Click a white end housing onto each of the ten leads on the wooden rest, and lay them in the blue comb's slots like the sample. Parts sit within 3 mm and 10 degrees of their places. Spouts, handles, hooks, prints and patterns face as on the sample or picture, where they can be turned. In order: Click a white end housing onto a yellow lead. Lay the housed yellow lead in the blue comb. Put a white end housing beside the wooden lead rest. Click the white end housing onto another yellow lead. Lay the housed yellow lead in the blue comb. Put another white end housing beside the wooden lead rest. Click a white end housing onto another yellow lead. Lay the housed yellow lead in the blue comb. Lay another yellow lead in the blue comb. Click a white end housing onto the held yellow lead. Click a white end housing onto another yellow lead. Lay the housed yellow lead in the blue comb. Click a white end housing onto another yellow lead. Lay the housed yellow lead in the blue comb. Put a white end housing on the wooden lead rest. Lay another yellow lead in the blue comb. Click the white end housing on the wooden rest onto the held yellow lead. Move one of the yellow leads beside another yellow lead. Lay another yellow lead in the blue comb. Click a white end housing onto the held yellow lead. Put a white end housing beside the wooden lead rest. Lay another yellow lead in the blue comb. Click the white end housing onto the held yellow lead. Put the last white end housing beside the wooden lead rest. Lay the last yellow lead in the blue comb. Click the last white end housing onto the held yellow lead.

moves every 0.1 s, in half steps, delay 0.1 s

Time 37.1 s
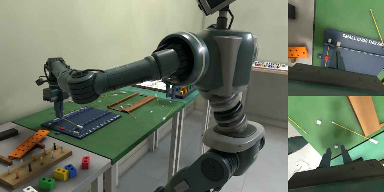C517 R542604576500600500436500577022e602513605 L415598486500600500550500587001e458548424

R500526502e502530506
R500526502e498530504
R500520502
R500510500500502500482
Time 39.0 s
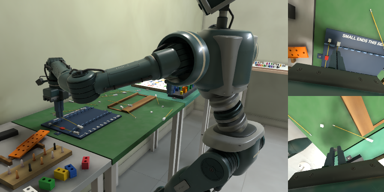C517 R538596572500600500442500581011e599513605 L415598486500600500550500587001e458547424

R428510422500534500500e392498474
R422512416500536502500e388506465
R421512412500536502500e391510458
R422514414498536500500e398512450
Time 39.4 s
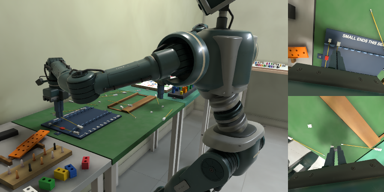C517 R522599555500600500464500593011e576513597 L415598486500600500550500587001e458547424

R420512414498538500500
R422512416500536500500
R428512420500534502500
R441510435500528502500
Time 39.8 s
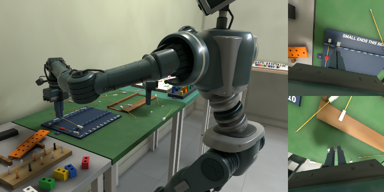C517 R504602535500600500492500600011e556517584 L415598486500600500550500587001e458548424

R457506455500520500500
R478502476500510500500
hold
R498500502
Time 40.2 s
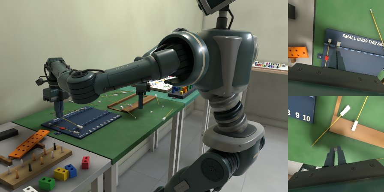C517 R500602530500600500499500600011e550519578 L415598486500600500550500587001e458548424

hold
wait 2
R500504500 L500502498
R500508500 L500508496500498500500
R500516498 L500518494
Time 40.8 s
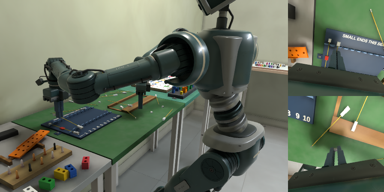C517 R500603531500600500499500600011e550520578 L415598485500600500550500587001e458548424

R500524498 L500526494
R500530500 L500530496
R500530500 L500530500
R500520500 L500522500
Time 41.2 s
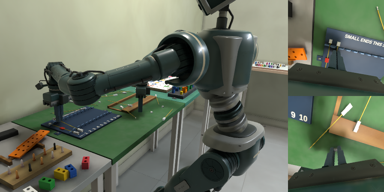C517 R500609530500600500499500600011e549523578 L415605485500600500549500587001e458550424

R500512500500502500510 L500512500500500500511
R500506500500502500507
hold
hold
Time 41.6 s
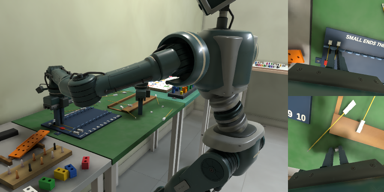C517 R500610530500600500499500600017e549523577 L415606484500600500549500587012e459550424

hold
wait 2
R500502506
R500496506
R500486506500500500500
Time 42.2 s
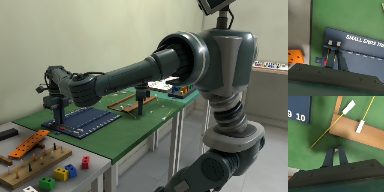C517 R500609530500600500500500600018e549523578 L415606484500600500549500587011e459550424

R500476500500496502500
R500480498500486506500
R500492500499474512500
R500498500496458522500
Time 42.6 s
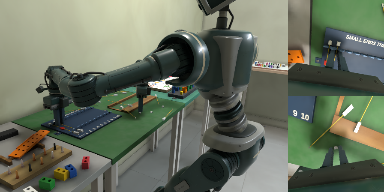C517 R500606530494600499486500599018e551521579 L415606484500600500549500587012e459550424

R500498500492444529500
R500496500487434533500e545504546
R500498500483432533500
R500498500480430531500
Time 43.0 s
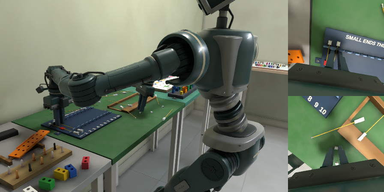C517 R500605530476596485447500585018e560522588 L415606485500600500549500587012e459549424

R500498498476430528500
R498496498474432524500
R498494498472436520500e548580526
R498496500471434518500e545616512
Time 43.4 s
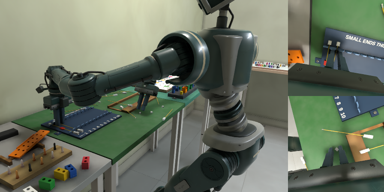C517 R500605530477584452410501545018e571534596 L415606485500600500549500587012e459550424

R500498502467430514500
R500498502469436510500
R498496498473448508500
R500502496482466505500 L498500500
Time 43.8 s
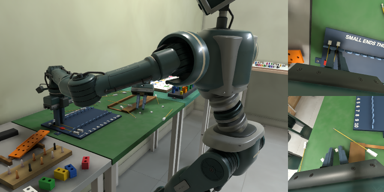C517 R500604530497571429400500504018e572551593 L415606485500600500549500587012e459550424

R500510498492482501500 L498496500
R500516500 L500480500
R500520500 L500462500
R500518500 L502458502500502502500
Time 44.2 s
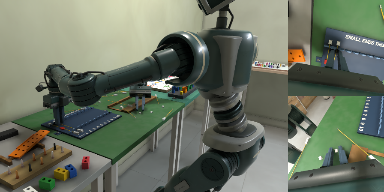C517 R500607530501569428400500499018e570554591 L415602485500600500549500587012e458549423

R500510500500500500482 L506466506500506500500
L522480522500522500500
L541492539500544500500
L560500557500564500500
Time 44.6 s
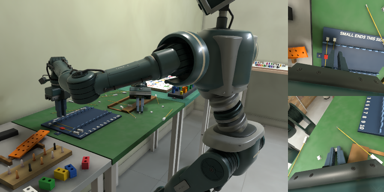C517 R500608530501569428400500499009e570555590 L421597490499600500567500574012e458548425

L573502570500580498500e492504531
L582504577498588498500
R500498500 L584502579500592500500
R500480500 L584502579500590500500
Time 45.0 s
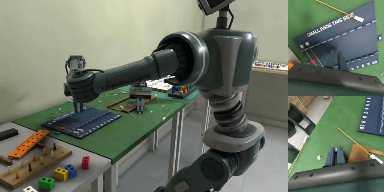C517 R500608530501569428400500499009e570555591 L436598504500600500596500527012e456550433

R500458500 L584502579500590500500
R502442502 L582502579500590500500
R506436506502500500500 L582504577500590498500
R519448519508504501500 L584504579500590498500
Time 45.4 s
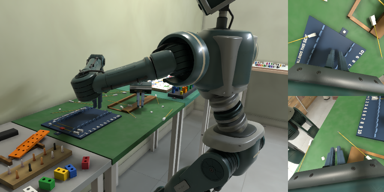C517 R500596531500570429400500500009e571549593 L455599523500600499589500455012e456553447

R535468539516508499500 L582502579500590500500
R553482562524514498500 L582502579500592500500
R566486577530516498500 L582502577500590500500
R576488586534518497500 L584502579502590500500
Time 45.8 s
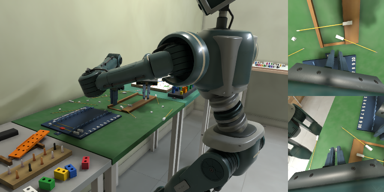C517 R510592542495581441400500509009e583540601 L470599537500600499550499413012e458555465

R577488588535518495500e586444531 L584502579502590500528e525490588
R575488588529518494500e589452523 L580502576500590500500
R575486590520518496500e595466515 L580502576500590500500
R577486590508518497500e608484508 L582502579500590500500
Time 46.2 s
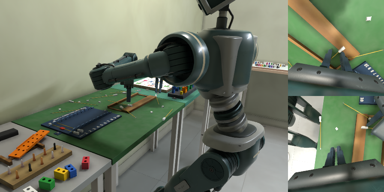C517 R529589563490591461403500524009e603531607 L490600556500600500477499403040e465552484

R575486588496518500500e614492501 L582502579500590500500
R574488586484518505500 L582502577500590500500
R573486588473520508500 L580504576502590500500
R577486590469520512500 L582500579502592500500
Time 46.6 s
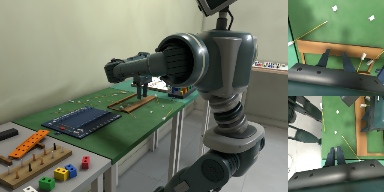C517 R545586582480584451408500538009e628531605 L507600573499600500423499437040e478550502

R574488586469518512500 L579502574500588500500
R550490560479512508500 L556502552500562500500
R520496524492504503500 L520502522
L500500502
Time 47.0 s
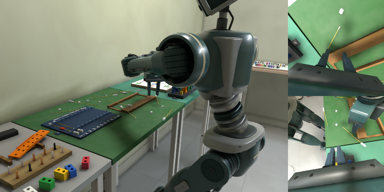C517 R554584592471576442410500545009e640533601 L517601582499600499405499468040e490547512

hold
R498500500500500500500 L500500500
hold
hold
L498502500
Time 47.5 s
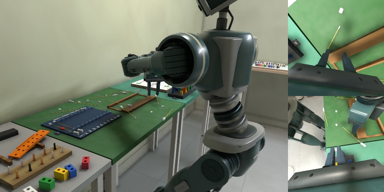C517 R553584592472577442410500544009e640533601 L517600582500600500405500468040e490547512

hold
hold
hold
R522496526492506505500 L522500522500526500500
R540494547483510509500e531492486 L543500541500548500500
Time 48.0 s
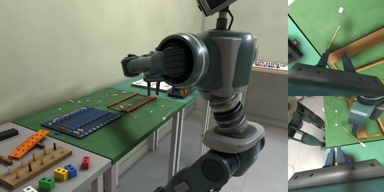C517 R553584592471576442410500544009e641533600 L517601582500600500405500469040e492547513

R539494543485510509500e525494488 L541500539500544500500
R518498521492504503500 L519500519500522500500
L504500506
R500500502500500500500 L502500502502502500500
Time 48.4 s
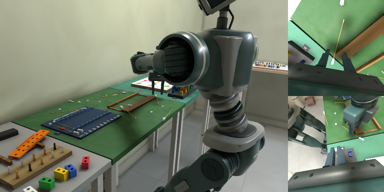C517 R560583600465569437413501549009e644532599 L523601588500600499400500494040e500545518

L502500500
hold
hold
hold
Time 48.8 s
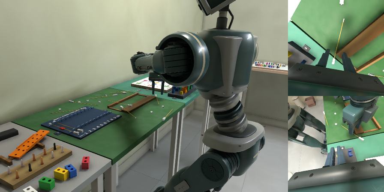C517 R560583600464569437413500549009e644532599 L524601588500600500400500494040e499545517

L500500494
L501502484500500500472
L501506464
L502512446500498500500
L503524436
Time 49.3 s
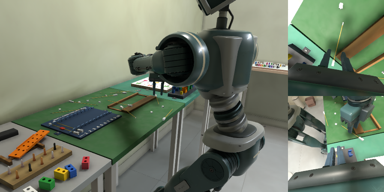C517 R560583600464569437413500549009e644532599 L524602583500600500400500494023e493547513

L503532438500498500500
L502532454e468518471
L502526476
L501518490
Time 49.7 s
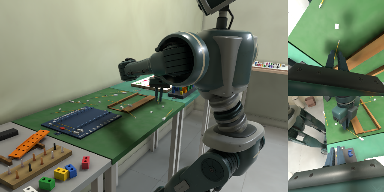C517 R560583600464569437413500549009e644532599 L524608572499600501400499493012e486552508

R500500500 L500508498500500498488
hold
hold
hold
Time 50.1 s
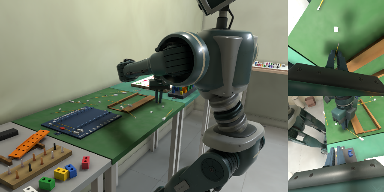C517 R560583600465570437413500549009e644532599 L524608572500600501400500493002e485552507

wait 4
L502502500
L502484500
L500462500
L496442500500498500500
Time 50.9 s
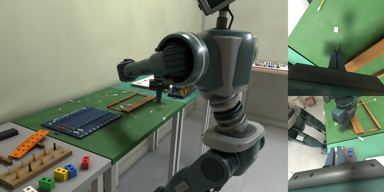C517 R560583600465569437413500549009e644532599 L524606572500600501400500493001e485550507

L494440494500492500500
L481456481500474500500
R498500498502500498500 L465478463500454500500
R485502487508500495500 L448492446498434500500
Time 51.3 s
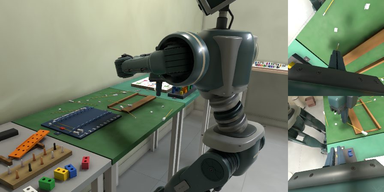C517 R560583600465570437413500549009e644532599 L522596569500600501402500480001e480547504

R470504472519500489500 L437496433498420500500
R450508450531500482500 L431498427500412500500
R433512435544500475500 L432500425500410500500
R420514424552500472500 L432500425498408498500e450508420
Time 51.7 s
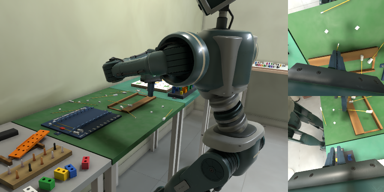C517 R552584592472582450413500549009e638531602 L508595555499600501429500430001e468551490

R414512419554500470500 L432500425498408498500e456510416
R414512419552502472500 L431498427500410500500e462510415
R414512419546502473500 L431500427498410500500
R414512419534502481500 L429498426498408498500
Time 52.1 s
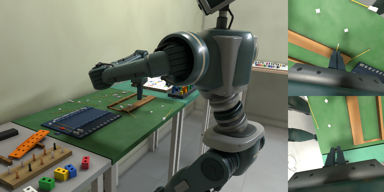C517 R534587575492599485413500549009e604525607 L494595539499600501488500401001e459553471

R414512419519500491500e352486471 L431498427500410498500
R414514417496500504500 L431498427500408500500
R412512417477500514500 L433498427498410500500
R414512419460500523500 L439498433498416500500
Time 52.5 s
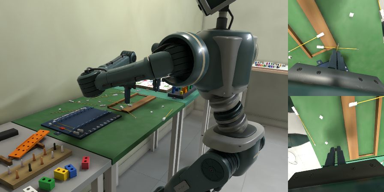C517 R516590558496600493413500549009e580526601 L479594523500600500552501414001e456554451

R414512417450500528500 L444500442500424500500
R414510419443502532500 L466500469500446500500
R414510419443502532500 L486500495498468500500
R421510428450500530500 L501500512498486500500
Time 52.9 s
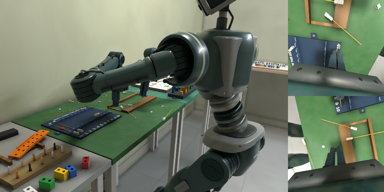C517 R495593538475586456413501549009e575541598 L470594514500600500586500449001e456553442

R431508436456500527500 L507500515
R446504446469502518500
R463502457483502511500 L504500504
R478500472
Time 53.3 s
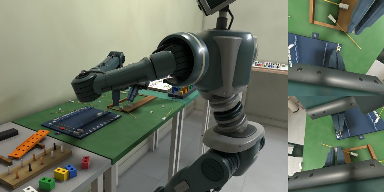C517 R484594526465570438413500549009e571553592 L471594516500600500587500451001e456553444

R489500485 L500500500
R496500496
hold
hold
